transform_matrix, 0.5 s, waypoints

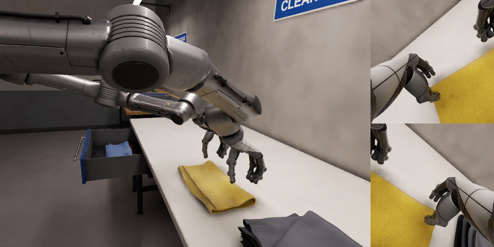R 829 -103 892, -5 -1 -100, 100 0 -5, 49, tips 13 18 134, 24 83 135, 6 84 135, -12 84 132. L 829 92 893, -5 0 -100, -100 0 5, 50, tips 13 -18 134, 25 -84 135, 7 -84 135, -12 -85 132. Base. Camera 432 -650 1227, 33 91 -24, 94 -34 3
right matrix: 0.000 0.999 -0.051 0.829 1.000 0.000 -0.005 -0.103 -0.005 -0.051 -0.999 0.892; gripper: 0.049; thumb: 0.013 0.018 0.134; index: 0.024 0.083 0.135; middle: 0.006 0.084 0.135; ring: -0.012 0.084 0.132
left matrix: -0.003 -0.999 -0.049 0.829 -1.000 0.003 -0.004 0.092 0.005 0.049 -0.999 0.893; gripper: 0.050; thumb: 0.013 -0.018 0.134; index: 0.025 -0.084 0.135; middle: 0.007 -0.084 0.135; ring: -0.012 -0.085 0.132
base: 0.000 0.000 0.000

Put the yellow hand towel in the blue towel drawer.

right matrix: 0.000 0.998 -0.061 0.829 1.000 0.000 -0.003 -0.103 -0.003 -0.061 -0.998 0.881; gripper: 0.057; thumb: 0.013 0.014 0.134; index: 0.024 0.087 0.135; middle: 0.006 0.087 0.135; ring: -0.012 0.088 0.132
left matrix: -0.003 -0.998 -0.058 0.830 -1.000 0.003 -0.002 0.091 0.002 0.058 -0.998 0.881; gripper: 0.058; thumb: 0.013 -0.014 0.134; index: 0.025 -0.087 0.135; middle: 0.007 -0.088 0.135; ring: -0.012 -0.088 0.132
